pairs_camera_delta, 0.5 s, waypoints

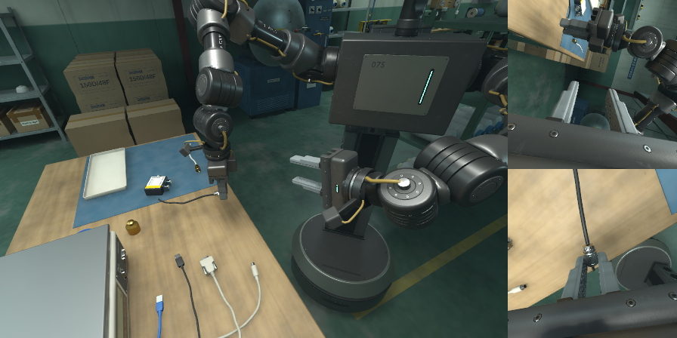R -85 65 668, 5 83 56, -6 -56 83, 17. L 95 4 509, -65 -20 73, -16 -90 -40, 40. Camera 513, -3 -82 -57

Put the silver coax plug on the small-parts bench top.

R: position x=-24 y=+51 z=+37 rotation rx=+1.1 ry=+0.4 rz=+1.3 grip=-17 | L: position x=-1 y=-1 z=+0
